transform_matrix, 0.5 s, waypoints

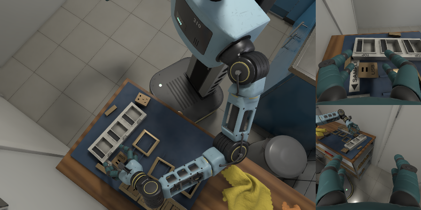R 359 -299 299, 52 70 -49, 82 -57 5, 112, tips 19 -66 131, 19 66 131, -19 66 131, -19 -66 131. L 563 232 82, 27 -78 -57, -95 -33 0, 70, tips 19 43 131, 19 -43 131, -19 -42 131, -19 43 131. Base. Camera 463 343 987, -15 -23 -96, -86 51 2
right matrix: 0.238 0.821 0.519 0.359 0.427 -0.569 0.703 -0.299 0.872 0.054 -0.486 0.299; gripper: 0.112; thumb: 0.019 -0.066 0.131; index: 0.019 0.066 0.131; middle: -0.019 0.066 0.131; ring: -0.019 -0.066 0.131
left matrix: 0.184 -0.945 0.270 0.563 -0.536 -0.327 -0.778 0.232 0.824 -0.002 -0.567 0.082; gripper: 0.070; thumb: 0.019 0.043 0.131; index: 0.019 -0.043 0.131; middle: -0.019 -0.042 0.131; ring: -0.019 0.043 0.131
base: 0.000 0.000 0.000

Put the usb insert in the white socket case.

right matrix: 0.237 0.821 0.520 0.359 0.428 -0.569 0.703 -0.299 0.872 0.055 -0.486 0.299
left matrix: 0.185 -0.945 0.271 0.564 -0.537 -0.328 -0.777 0.233 0.823 -0.002 -0.568 0.058; middle: -0.019 -0.043 0.131
